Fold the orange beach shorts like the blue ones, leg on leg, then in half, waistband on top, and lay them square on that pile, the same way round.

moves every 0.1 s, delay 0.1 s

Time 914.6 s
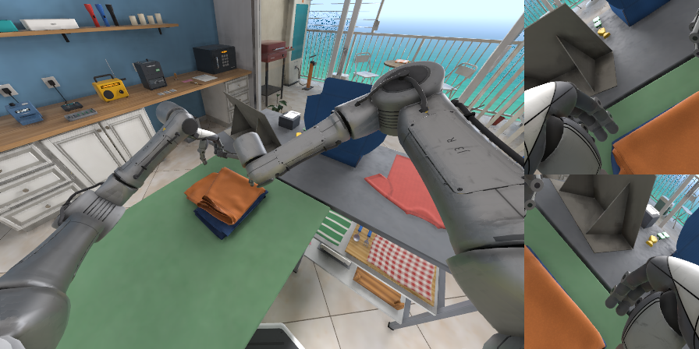C544 R491621374494600501525500597062t512512634i525590636m506590635r489591631e568533333 L446615395500599489443491418062t512488634i525410636m506410635r488409632e394595308

R492497489504485501500 L481493476501500500500
R493497489505485501500e507500499 L481493475501500500500
R492498489505485501500 L480493474501500500500
R491498489505485502500 L480493473501500500500
R491498490505485502500 L480494473
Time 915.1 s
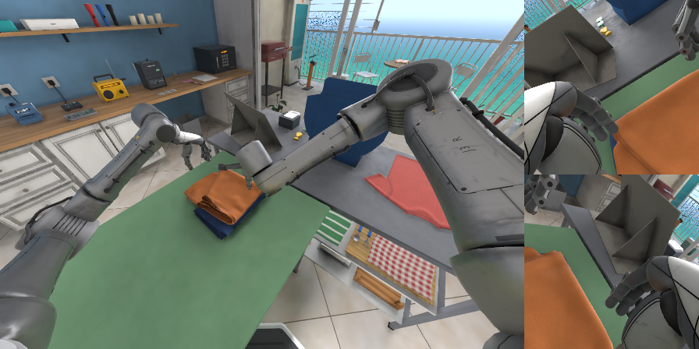C544 R487620369494599508498492600062t512512634i525590636m506590635r489591631e571532332 L436612383500600492444493418062t512488634i525410636m506410635r488409632e382596298

R492498491505485502500 L480494473500499500500
R492498491504484501500 L480495473501499500500
R492498491504484501500e507503499 L480495472
R491499491505485502500e508505500 L480495472501500500500
R491499492505486502500 L480496473
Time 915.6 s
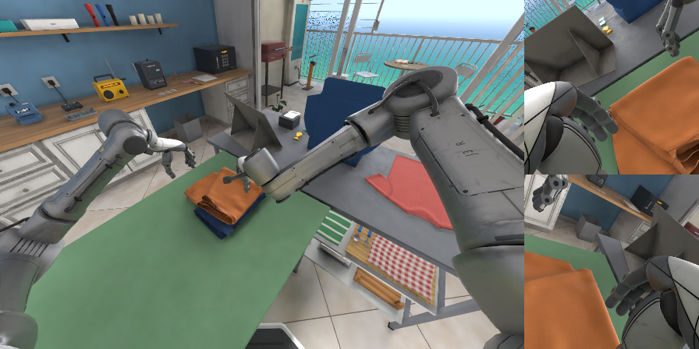C544 R481619364489598514470483594062t512512634i525590636m506590635r489591631e575534332 L425609369500600494445495417062t512488634i525410636m506410635r488409632e370597284

R492499492504486502500 L480496473501500500500
R492499493504486501500 L481497473
R492499494504486501500 L481497473501499500500
R492499494504487502500 L482497474
R493499494504488502500e505507500 L483497475500500501500
